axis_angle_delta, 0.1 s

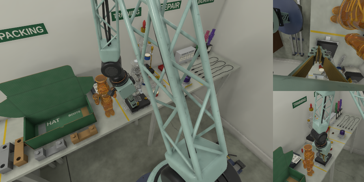R 506 -80 836, 0 -29 -96, 100 -2 0, 1. Camera 49 169 1486, 60 -36 -72, -51 -86 0

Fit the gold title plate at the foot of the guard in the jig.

position: 0.2 0.0 -0.1; rotation: -0.19 0.97 0.12 0.1; gripper: 0.0
